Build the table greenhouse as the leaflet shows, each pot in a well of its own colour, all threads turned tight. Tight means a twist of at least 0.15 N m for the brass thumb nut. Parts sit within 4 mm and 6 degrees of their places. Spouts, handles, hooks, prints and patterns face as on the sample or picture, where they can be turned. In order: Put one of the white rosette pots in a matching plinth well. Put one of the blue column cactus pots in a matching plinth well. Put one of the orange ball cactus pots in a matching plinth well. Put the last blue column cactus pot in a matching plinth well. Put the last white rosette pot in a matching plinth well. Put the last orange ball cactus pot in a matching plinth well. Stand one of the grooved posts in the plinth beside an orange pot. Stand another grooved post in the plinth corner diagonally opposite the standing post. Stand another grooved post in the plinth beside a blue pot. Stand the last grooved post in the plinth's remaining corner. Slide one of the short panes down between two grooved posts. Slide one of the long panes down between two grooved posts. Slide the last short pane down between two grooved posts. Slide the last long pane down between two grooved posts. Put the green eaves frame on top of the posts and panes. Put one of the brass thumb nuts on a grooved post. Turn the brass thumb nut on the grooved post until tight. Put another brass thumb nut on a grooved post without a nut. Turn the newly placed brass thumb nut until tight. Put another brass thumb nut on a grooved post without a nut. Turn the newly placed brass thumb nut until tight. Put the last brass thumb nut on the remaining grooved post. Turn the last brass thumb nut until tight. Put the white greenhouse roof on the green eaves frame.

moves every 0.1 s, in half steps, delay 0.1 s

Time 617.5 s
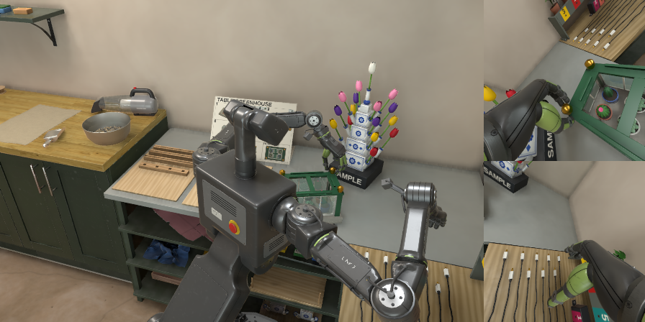C532 R628705472499600500574501567096t515488623i521606624m504606625r487607622l472604602e581685392 L589728591500600501407499538030t515475625i524431625m506431626r490460564l478460556e494685615

L499498497500414500500m500501500l500500502e500486500
Re500498500 L496498498500412500500r500500501
L497496501499410497500l500500501
L497500501498402499500l501501501
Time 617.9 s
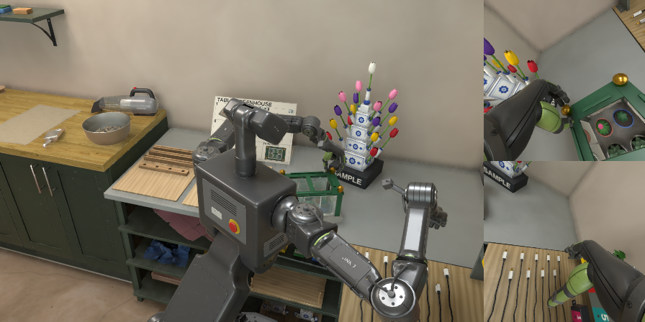C532 R629705472499600500574501567096t515488623i521606624m504606625r487607622l472604602e581685392 L589729590499600501403499475029t516475625i524431625m506432626r490460565l478460558e496682614

L499496502500394500500e566476467
L500498500500390500500
L500496500500388500500
L498498499499390502500e586482436
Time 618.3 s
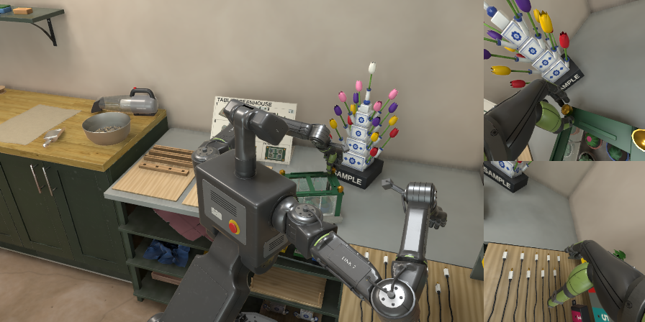C532 R629705471499600500574501567096t515488623i521606624m504606625r487607622l472604602e581685392 L589728591500600500449500414029t516475625i524431625m506432626r490460566l479461559e511680606

L496500498499390502500e579456427
L496498498500388500500e575442417
L497496501500388500500e570470417
L499494502500390500500e564504421
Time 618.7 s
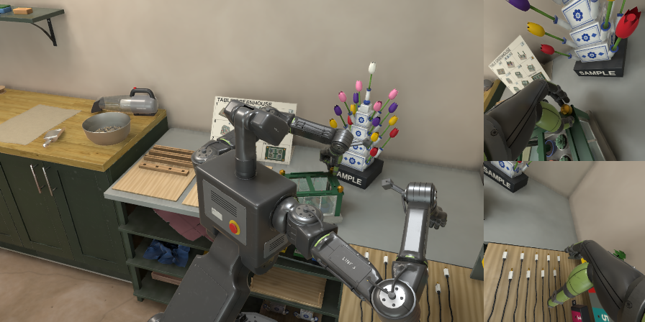C532 R629705472499600500574501567096t515488623i521606624m504606625r487607622l472604602e582685392 L589729591500600500519500402029t516475625i524431625m506432626r490460566l479461559e524672594

L497500501499398502500e559510418
L498498499500438500500
L498494499501478498500e512496477
hold
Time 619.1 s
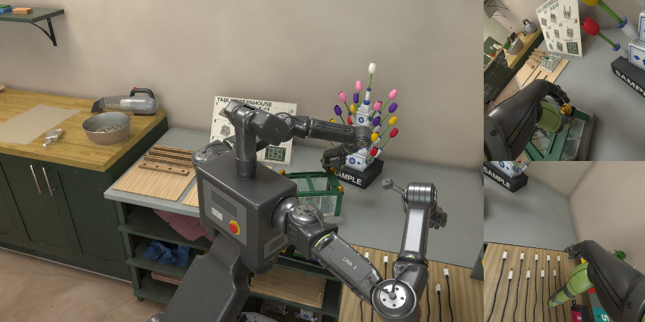C532 R629705472499600500574501567096t515488623i521606624m504606625r487607622l472604602e582685392 L590728591499600501578501437029t516475625i524431625m506432626r490460566l479461559e535672579

hold
L497500503500506500500t499494500i500505500m500506500
L498500504500518500500
L497500501500552500500i500505500e476506542
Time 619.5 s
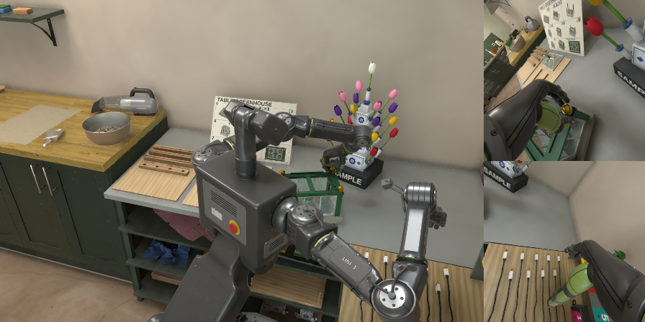C532 R629705472499600500574501567096t515488623i521606624m504606625r487607622l472604602e582685392 L590728591499600501576501435023t515472625i524434626m506435626r490460566l479461559e534671580

L497496501500586500500t501496499m500502499
L497496501501604498500t501495498i500502499m500503498r500499498l500500498e443466563
L496496500501608498500t501493498i500503499m500504498r500500497
L494496498500610500500l500500497
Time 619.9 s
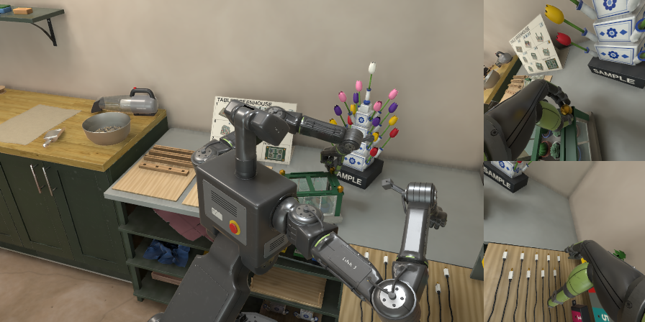C532 R628705472499600500574501567096t515488623i521606624m504606625r487607622l472604602e582685392 L590728591500600501532501405019t515470625i524437625m506437625r490460565l479461559e526669590

L496496498500610500500t499493498r500500497
L496496500500608500500r500500497l500500498
L496496500500610500500l500499498e420506555
L496496498500608500500t499494499r499499498
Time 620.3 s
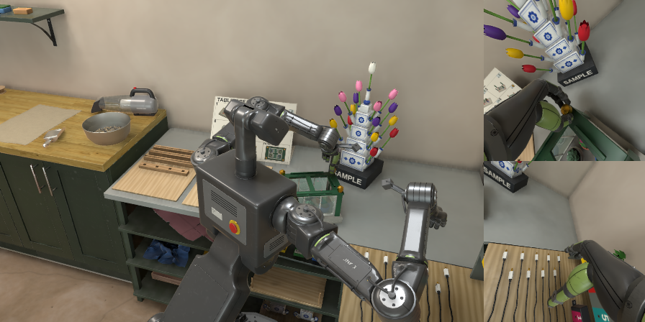C532 R629705472499600500574501567096t515488623i521606624m504606625r487607622l472604602e582685392 L589728591499600500444500417017t516469624i524437625m506437625r491460561l479461555e505666607

L496496498500606500500
L497496501500596500500e448526530
L497496501498586499500
L497496501498578499500
